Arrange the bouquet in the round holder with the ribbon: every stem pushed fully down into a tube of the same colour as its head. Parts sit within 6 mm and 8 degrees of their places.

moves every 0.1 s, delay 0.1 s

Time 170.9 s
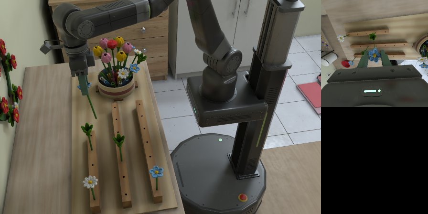C544 R439682461507599486484515598034e519614508

R483502552498500497500
R484504552498500497500
R484506552498500496500
R485508553498500497500
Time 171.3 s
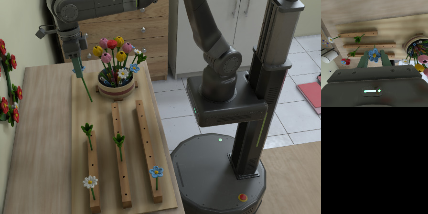C544 R431684483512598482485520597034e514615516

R487509553498500497500
R489510552499500497500
R489512552499501497500
R490513552498500497500
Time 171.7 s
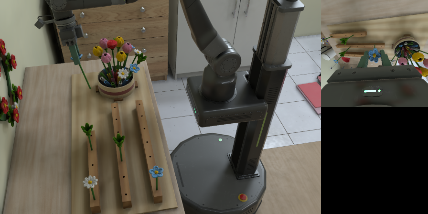C544 R425689506517596479486523596034e507617524

R492513553498500497500
R494515552498500497500
R495516552498500497500
R496516552498500497500
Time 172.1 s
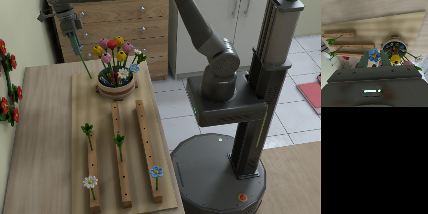C544 R422695528521595476487527595034e500620533

R498516552498500497500
R501518551498500496500
R503518550498500496500
R506517547498500496500
